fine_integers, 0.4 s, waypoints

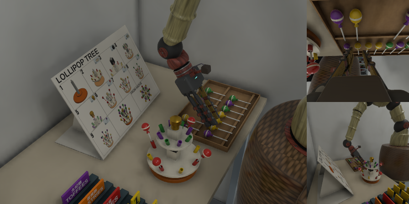R 393 -106 59, -60 -11 -79, 18 -98 0, 32. Base. Camera -51 712 788, 53 -61 -59, -76 -65 0
39331,-10637,5856,29107,2672,-9918,3173,0,0,0

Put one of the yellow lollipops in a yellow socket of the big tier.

39271,-10618,3690,28952,2991,-9849,2772,2,2,0
